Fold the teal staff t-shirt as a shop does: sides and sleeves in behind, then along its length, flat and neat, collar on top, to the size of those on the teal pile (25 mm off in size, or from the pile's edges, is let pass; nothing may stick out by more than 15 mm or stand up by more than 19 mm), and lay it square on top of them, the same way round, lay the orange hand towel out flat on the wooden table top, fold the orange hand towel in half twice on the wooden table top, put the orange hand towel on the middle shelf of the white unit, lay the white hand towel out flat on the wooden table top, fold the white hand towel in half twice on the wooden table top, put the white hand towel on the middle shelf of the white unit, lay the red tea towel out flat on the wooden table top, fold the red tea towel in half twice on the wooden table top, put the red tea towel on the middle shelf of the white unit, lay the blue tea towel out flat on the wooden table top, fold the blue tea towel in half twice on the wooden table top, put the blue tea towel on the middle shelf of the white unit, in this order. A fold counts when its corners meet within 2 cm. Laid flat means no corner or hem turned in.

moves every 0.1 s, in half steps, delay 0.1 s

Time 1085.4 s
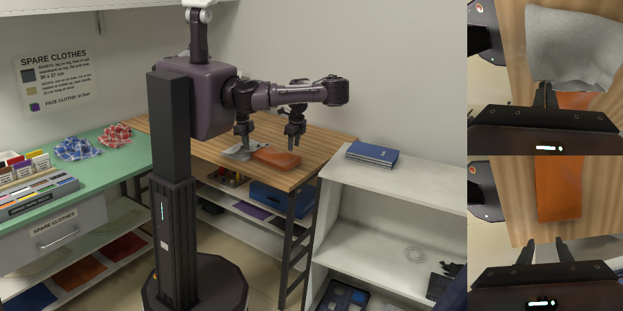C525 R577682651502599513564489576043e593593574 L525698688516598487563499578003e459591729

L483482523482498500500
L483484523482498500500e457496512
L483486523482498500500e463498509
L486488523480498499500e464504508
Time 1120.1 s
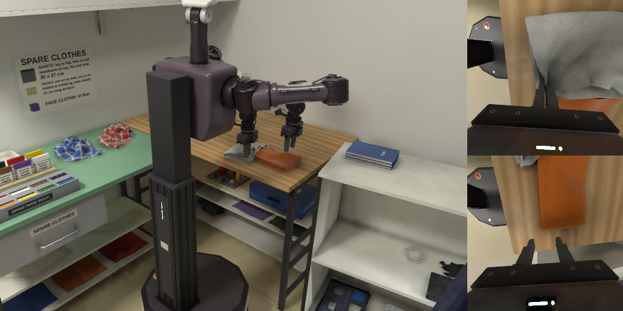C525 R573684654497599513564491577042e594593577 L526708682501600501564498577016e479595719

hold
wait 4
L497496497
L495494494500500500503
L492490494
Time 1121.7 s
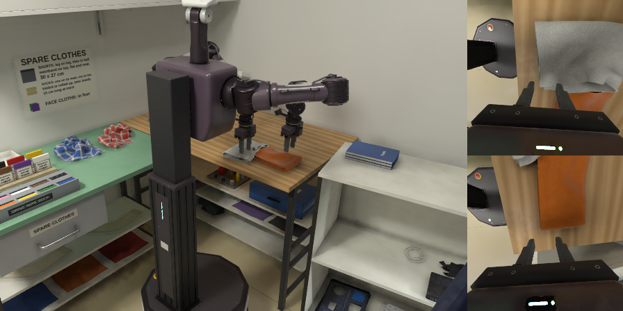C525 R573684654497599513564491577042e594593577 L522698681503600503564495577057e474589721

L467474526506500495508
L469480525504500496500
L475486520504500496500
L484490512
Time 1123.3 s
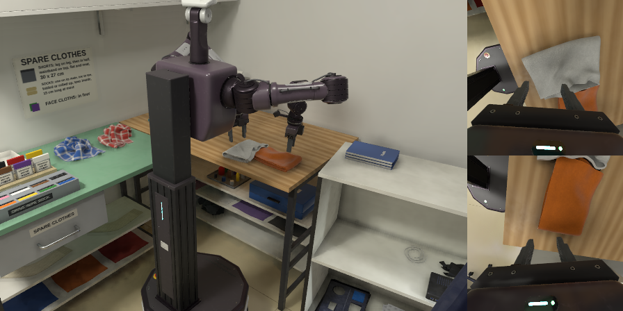C525 R574685656497599511531490594046e594592581 L514690694506600506587492548065e460577725

R504502507500470497500 L493494519503532503500
R502502506500470497500 L495494521501530504500
R502502506499468496504 L496496520500530503500
R502502506499468496500e500492516 L496498520500532503500
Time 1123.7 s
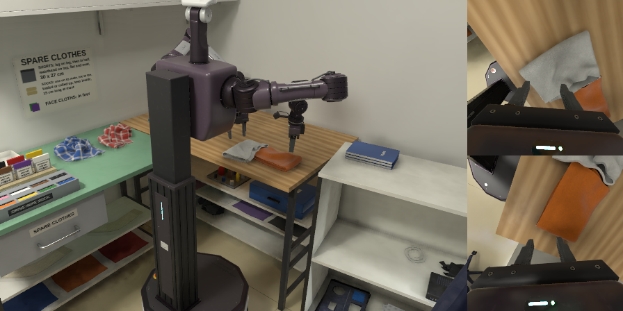C525 R576686658496599510508490599046e594591583 L514689699505600506596494526062e457575725

R502502506500470497505 L496498520501532501500
R504502507501470499500 L496498520500530500500e483504507
R504504507501470499505 L496500520497530497497e475518514
R502506506501470499500 L497502521497532497497e475518514
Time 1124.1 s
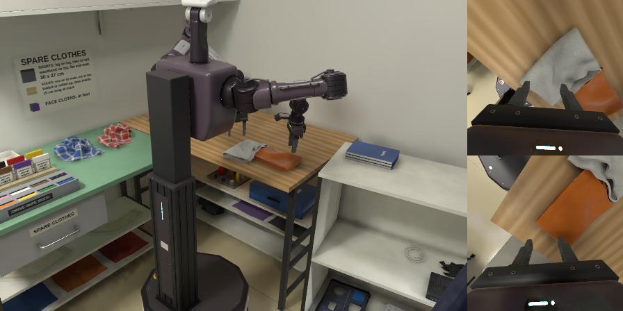C525 R577687660495599510481490598052e594590585 L513689704506600504600494499062e453576726

R502508506503468500500 L499502520497532497500e478516511
R505508506503468500500 L497504518497530497500e480514510
R505508506501470499503 L499506520497530497500e480518510
R502510506501470499500 L499508520497532497500e477524513
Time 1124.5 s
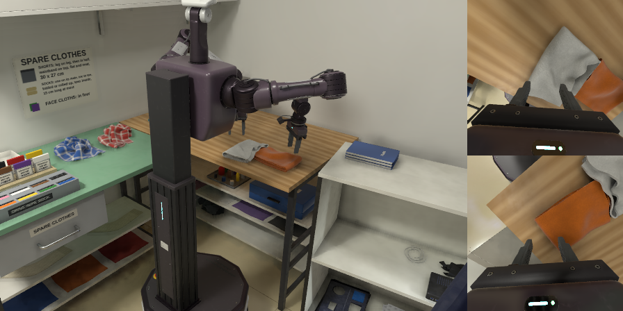C525 R578688661493599510460488591055e594590587 L513689708508600500597492478059e448579729

R502512506503470500500 L499508520497532497500e481528512
R504512507503470500500 L499510520497530497500
R505514506503470500500 L500510518496530496500
R505514506503468500500 L502510520496532496500e491516505
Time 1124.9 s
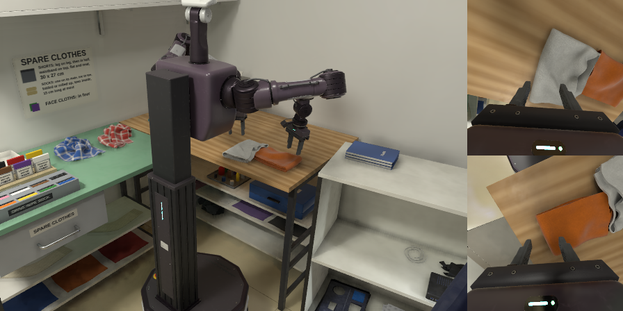C525 R580692663491599510438487577055e594591589 L514692713510599495587488453059e444583731

R505514506501470499503 L502512520497530497500e491526508
R502510506501476499500 L499510514499524499500
R501506504501482499500 L499508508500518497500
L500504503
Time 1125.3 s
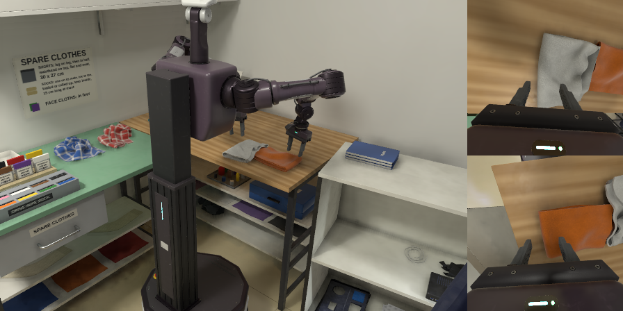C525 R581695664489599509424486564058e594591592 L514695716511599491577486437059e443587732

R500500497 L499500501500502500500
hold
R499500499
hold
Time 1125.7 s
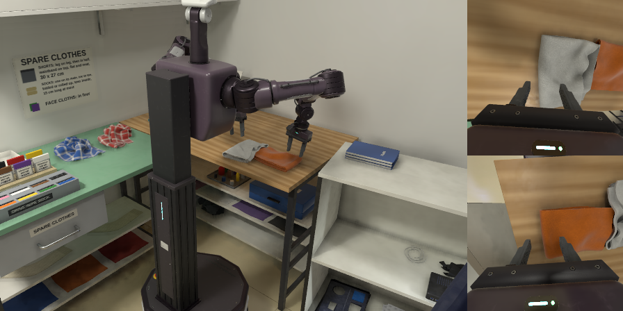C525 R581695664489599509424486564058e594591592 L514695717511599491576486437059e443587732

hold
hold
R496510501504500499500 L496510498502500496500
R496524504509500498500e501508501 L496524501503500492500
R495536507513500497500 L494536502505500488500e478536509
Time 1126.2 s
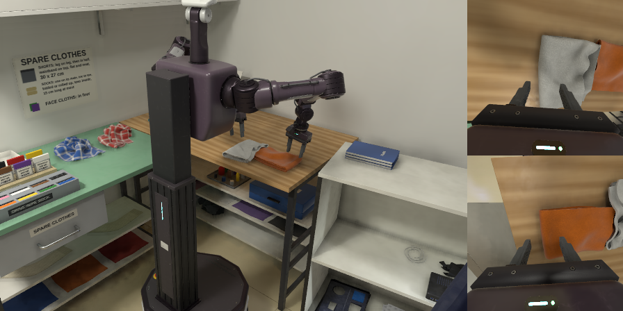C525 R581698665490599512424485563058e594592592 L514697717514599492576485436059e442588732

R495540510516498497500 L493542507505500485500e465548509
R494540505516498497500 L493542504505500485500e461552508
R496534504514500498500e503538479 L496534501506502486500e473546505
R499528501510500499500e502536487 L497528500e489532502
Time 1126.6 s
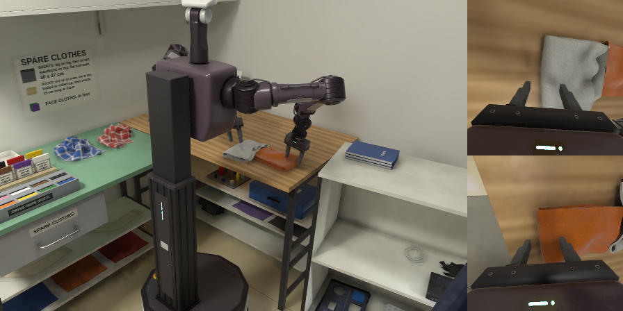C525 R580707666492597523423479560058e595599588 L513707718525597497573479435059e434599734

R499526499 L499524499
R499520499 L499522499
R500516500 L499518499
R499510499 L499512499
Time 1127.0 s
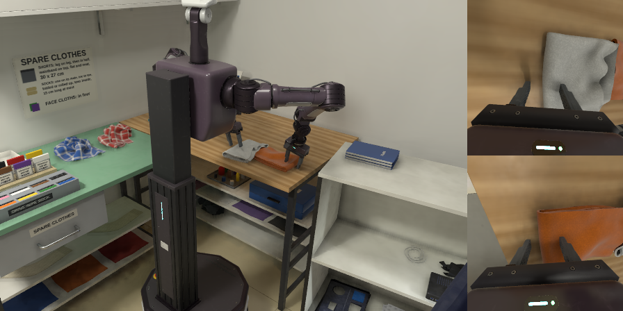C525 R580711667492597524423479560058e595602588 L513711718525597497573479435059e435602734

R497506497500500500492 L499504499500500497491
R496502501501500501500 L500500497499500496500
R493500504504500504484 L503500495496500496483
R490500506507498507500 L506500492495500494500
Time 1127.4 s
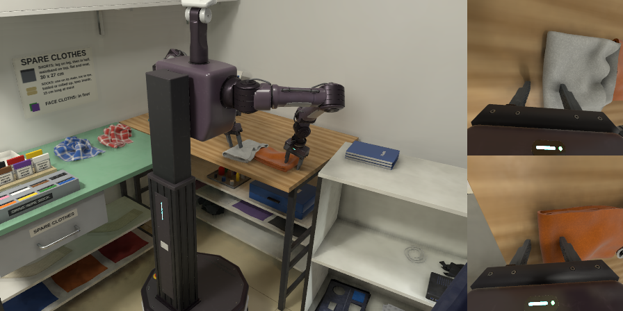C525 R580712667490596526423476560059e595603588 L514712717528596495572476435051e434603734

R490500506507498507476 L508500491493502493476
R487502509507498507500 L506500495493502493500
R485502510507498507470 L503500497495500494492
R482502513507498507500 L504498496496500496500
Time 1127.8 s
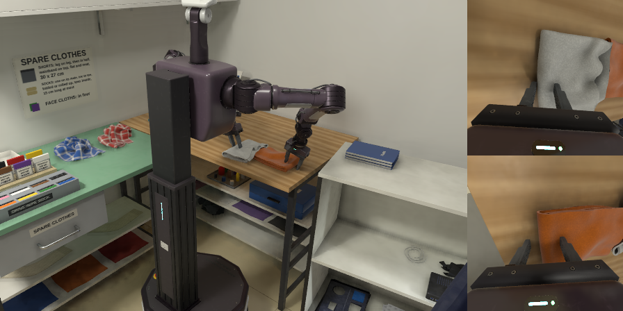C525 R578712668486595529424471558038e595604586 L515712716532594491571470436028e432604734

R490498506503500503479 L502498496499500499495
R491498502 L503498495
R494498502501500501495 L503498495500500500496
R494498502 L503498495
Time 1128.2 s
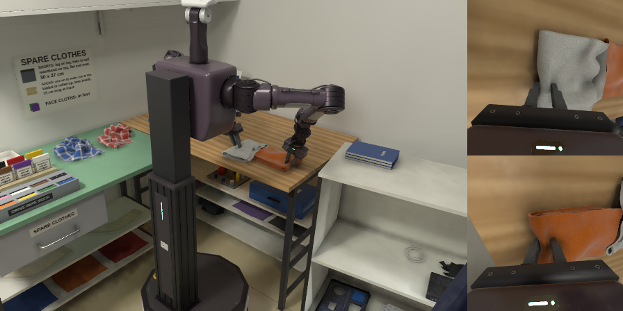C525 R577712669485594530424469557020e595604586 L516712715532594490571469436020e432604734

R496498501500500500490 L503498495500500500490
R494498502500500500490 L503498495500502500490
R496498501500500500494 L502500496500502500493
R497498500500500500494 L500500497500500500493
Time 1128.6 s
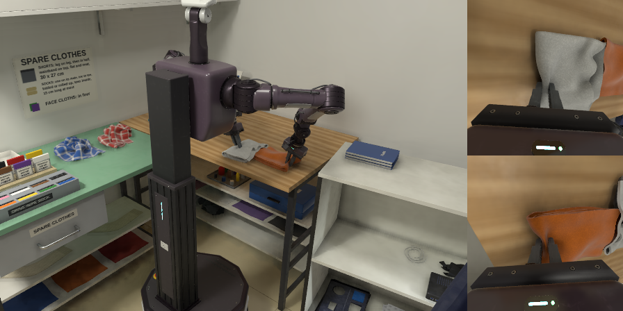C525 R576711670484594530424469557010e595604587 L517711715532594490570469436011e433604734

R499500499499500499495 L499502499500500500494
R499500499499500499495 L499502499500500500494
R499500499500500500495 L499502499500500500495
hold
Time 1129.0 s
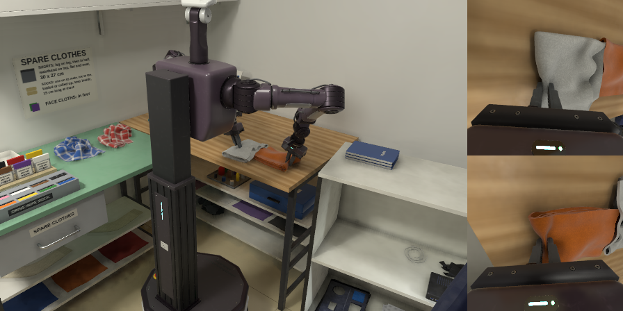C525 R576711670484594530424469558010e595604587 L517711715532594490570469436011e433604734

hold
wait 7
R499496499 L499496499
R499492499 L499492499
R500486497 L499486499
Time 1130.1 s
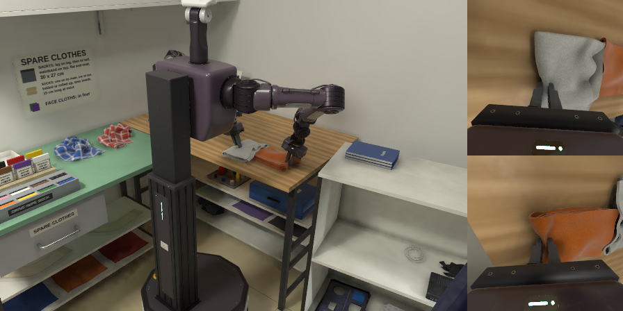C525 R576710670484594530424469558009e595604587 L517710715532594490570469436010e433604734

R500480497 L497480500
R499476499 L497476500
R500474500 L497476500
R501474499 L497474500
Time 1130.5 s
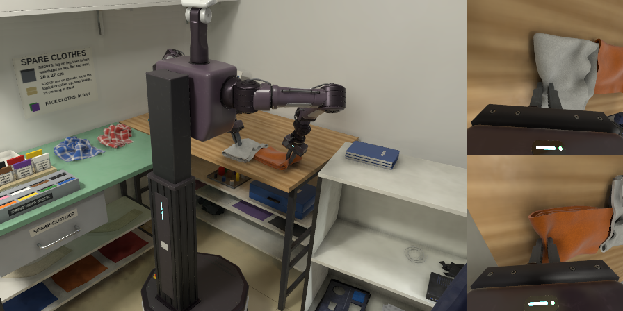C525 R576706670485594530424469558009e595602585 L517706715532594490570469436010e431602734

R499474499 L499472501
R499470499 L497472500e501484499
R499468499 L499470499e497482500
R499468499 L499468499e494484500
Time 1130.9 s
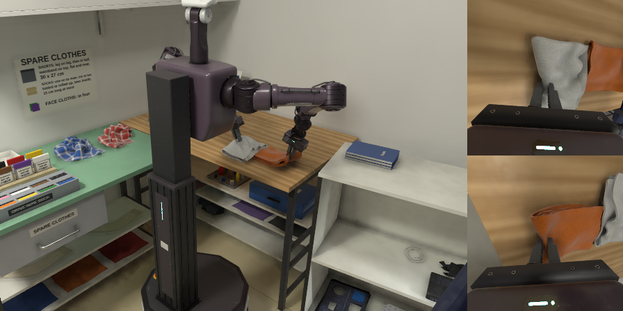C525 R576701670485594530424469558009e595599583 L517701715532594490570469436010e429598733

R500470497 L497468500e499486499
R499474499 L497474500
R499480499 L497480500
R499488499
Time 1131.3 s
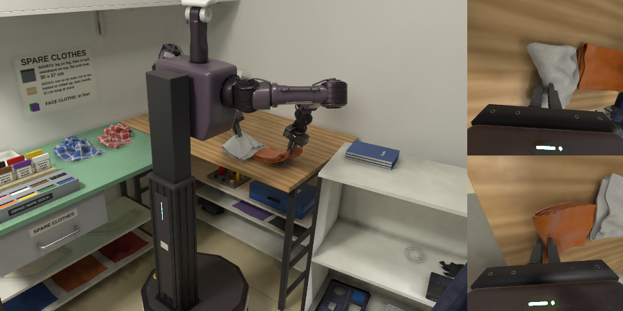C525 R576694669485594530424469558009e595597581 L516694715532594490570469436010e427596733

L499496499
hold
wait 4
R500500497
hold
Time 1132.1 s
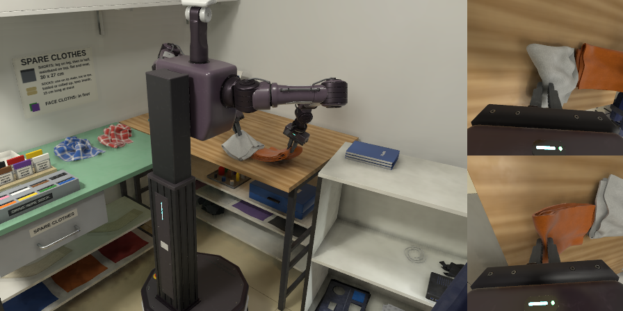C525 R576694669484594530424469558009e595597581 L516694715532594490570469436010e427596733

hold
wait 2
R499492499 L497494500
R500488497 L497488500
R502484496 L496484501
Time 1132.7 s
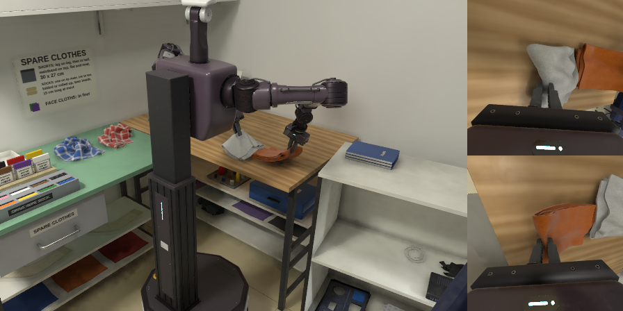C525 R577693669484594530424469558009e595596580 L516693715532594490570469436010e427595733

R500480494 L494480502
R502478496 L494478502
R502478496 L494478502
R503480495 L494480502
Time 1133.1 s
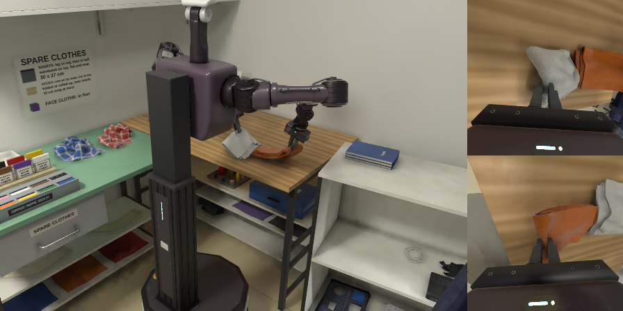C525 R577689669484594530424469558009e594595578 L516689716532594490570469436010e425594733

R503480495 L494480502
R502482496 L494482502
R500486497 L496488501
L497494500
